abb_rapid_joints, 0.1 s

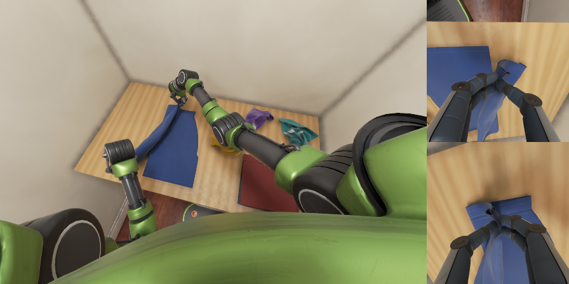R joints -18 45 45 33 -55 127, 745 56 931, 11 8 -99, -51 -85 -12, 1, tips 0 -8 145, 12 11 146, -12 10 146. L joints 6 -12 132 -31 -85 -133, 420 318 967, 13 3 -99, 52 85 10, 0, tips 0 4 145, 12 -8 146, -12 -9 146. Torso joints 678. Base. Head -12 64. Camera 94 -13 1662, 43 -9 -90, -21 -98 0
T_ROB_R: MoveAbsJ [-18.3,45.0,45.3,33.3,-54.8,127.3], vmax, fine, tool0;
T_ROB_R: g_MoveTo 1.0;
T_ROB_R: Set_thumb [0.0,-7.7,144.9];
T_ROB_R: Set_index [11.5,10.6,146.2];
T_ROB_R: Set_middle [-11.5,10.1,146.4];
T_ROB_L: MoveAbsJ [6.3,-12.3,131.9,-31.4,-85.0,-133.4], vmax, fine, tool0;
T_ROB_L: g_MoveTo 0.0;
T_ROB_L: Set_thumb [0.0,4.0,145.1];
T_ROB_L: Set_index [11.5,-8.0,146.0];
T_ROB_L: Set_middle [-11.5,-8.8,146.3];
Set_torso [677.7];
Set_base [0.0,0.0,0.0];
Set_head [-12.1,63.9];

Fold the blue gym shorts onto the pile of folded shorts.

T_ROB_R: MoveAbsJ [-18.3,45.0,45.3,33.4,-54.7,127.4], vmax, fine, tool0;
T_ROB_R: g_MoveTo 0.0;
T_ROB_R: Set_thumb [0.0,21.1,127.0];
T_ROB_R: Set_index [11.5,-12.3,134.6];
T_ROB_R: Set_middle [-11.5,-13.8,134.5];
T_ROB_L: MoveAbsJ [6.5,-12.2,132.0,-31.2,-84.9,-133.7], vmax, fine, tool0;
T_ROB_L: Set_thumb [0.0,-25.0,125.3];
T_ROB_L: Set_index [11.5,15.2,134.0];
T_ROB_L: Set_middle [-11.5,14.6,134.3];
